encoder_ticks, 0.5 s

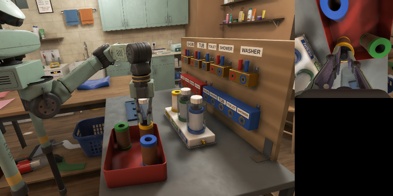R joints -40 114 79 108 63 93 -148, 642 -144 126, 0 0 -100, -98 22 0, 16. Torso joints 618. Base. Camera 597 -746 435, 9 93 -35, 99 -13 -9
1589,3349,2942,3280,2768,3102,359,16,618,0,0,2048

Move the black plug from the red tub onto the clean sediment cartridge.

1590,3364,2925,3261,2749,3120,366,0,618,0,0,2048
